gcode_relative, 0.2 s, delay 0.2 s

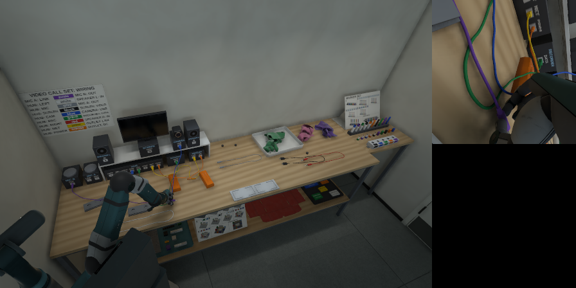R 76 -530 5, -40 -29 -87, 59 -80 0, 1, tips 18 34 106, 19 57 107, 6 43 72. Base. Camera -524 179 1282, 31 -69 -66, -90 -43 3

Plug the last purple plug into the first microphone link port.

G91 G1 X0.3 Y0.4 Z9.0 A0.0 B0.0 C0.0 S0.0
M100 (thumb) 0.0 -0.9 0.1
M100 (middle) 0.0 0.0 -1.7
